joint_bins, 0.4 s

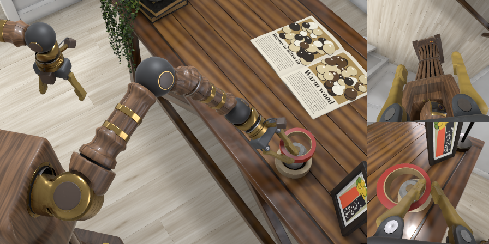R joints 115 18 -37 85 -63 -29 -36, 382 -705 99, -18 -79 -58, -92 34 -18, 11. L joints 121 4 84 95 119 84 -92, 359 -63 266, 0 0 -100, 0 -100 0, 100. Torso joints 325. Camera -344 -619 1280, 54 17 -82, 23 -97 -5

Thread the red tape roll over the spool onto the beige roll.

127 128 128 128 128 128 128 0 128 128 128 128 128 128 128 255 128
